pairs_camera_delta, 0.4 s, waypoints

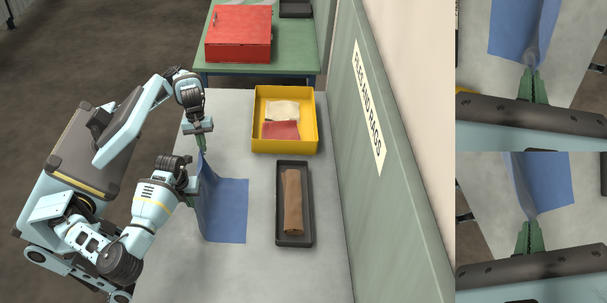R -123 170 1482, 22 61 76, 97 -7 -23, 2. L -94 -13 1708, 17 87 46, -98 11 16, 2. Base. Camera 1276, -3 -76 -65

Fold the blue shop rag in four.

R: position x=+0 y=+0 z=+0 rotation rx=+0.0 ry=+0.1 rz=+0.0 grip=-1 | L: position x=+0 y=+0 z=+0 rotation rx=+0.0 ry=+0.0 rz=+0.1 grip=-1
